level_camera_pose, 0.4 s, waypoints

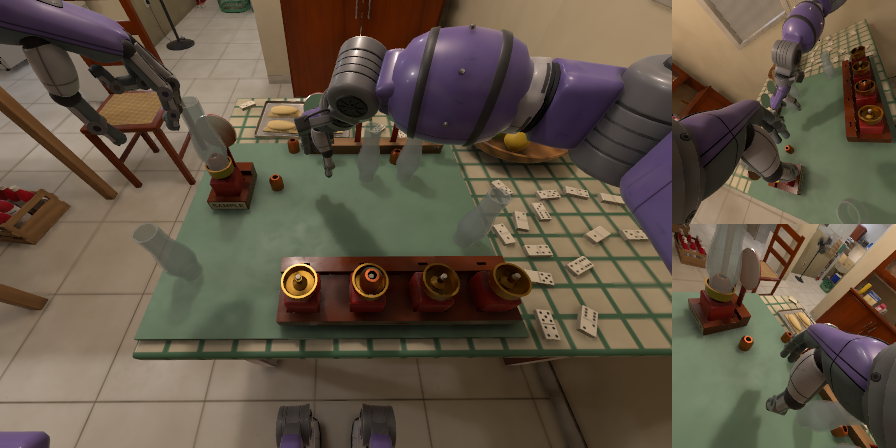R -36 347 403, 0 100 0, -49 0 87, 67, tips 15 6 124, 24 88 125, 6 88 125, -10 40 66. L -235 177 268, 0 100 0, -82 0 -57, 45, tips 15 -17 124, 24 -76 126, 6 -77 125, -10 -40 66. Base. Head 0 56. Camera 482, 0 82 57, 100 0 0
R491587351500600500451500587067t500500500i500500500m500500500r500500500 L441544317500600500418500443045t500500500i500500500m500500500r500500500 B500500500 E500500

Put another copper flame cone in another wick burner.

R462601360500600500461500592067t500499500 E500499
